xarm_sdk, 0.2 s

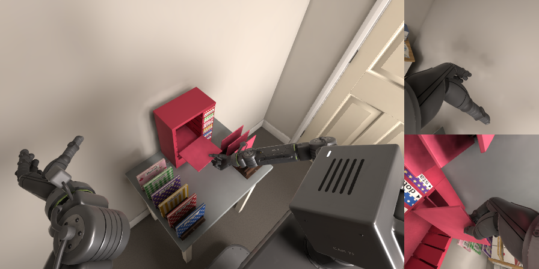R 527 -210 145, 85 52 10, 0 18 -98, 0, tips 12 31 105, 22 41 105, 7 43 105, -8 34 50, -17 32 45. L 491 271 732, 86 -50 -12, -47 -86 21, 81, tips 13 10 103, 18 -89 104, 3 -89 105, -11 -90 102, -24 -88 86. Base. Camera 153 225 1076, 43 -42 -80, -66 -75 4
right.set_servo_cartesian([527.2, -209.6, 145.2, -84.2, 8.7, -57.4])
right.set_gripper_position(0)
right.move_thumb(12.3, 30.9, 104.7)
right.move_index(21.8, 40.7, 105.1)
right.move_middle(7.2, 42.9, 105.0)
right.move_ring(-7.8, 33.6, 49.8)
right.move_little(-16.7, 32.0, 45.2)
left.set_servo_cartesian([491.1, 271.1, 731.6, 120.3, -76.0, 30.1])
left.set_gripper_position(850)
left.move_thumb(12.7, 10.3, 103.3)
left.move_index(17.7, -89.0, 104.3)
left.move_middle(3.3, -89.5, 105.3)
left.move_ring(-10.5, -90.1, 102.1)
left.move_little(-23.6, -87.9, 85.7)
base.move(0.0, 0.0, 0.0)

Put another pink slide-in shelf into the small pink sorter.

right.set_servo_cartesian([534.6, -212.2, 145.4, -84.1, 8.7, -57.4])
right.move_thumb(15.7, 54.7, 94.7)
right.move_index(17.5, 31.9, 101.5)
right.move_middle(4.1, 32.5, 99.0)
right.move_ring(-8.0, 33.8, 49.4)
right.move_little(-16.2, 31.9, 45.3)
left.set_servo_cartesian([491.2, 271.1, 731.6, 120.2, -76.0, 30.2])
base.move(0.0, -0.2, 0.0)
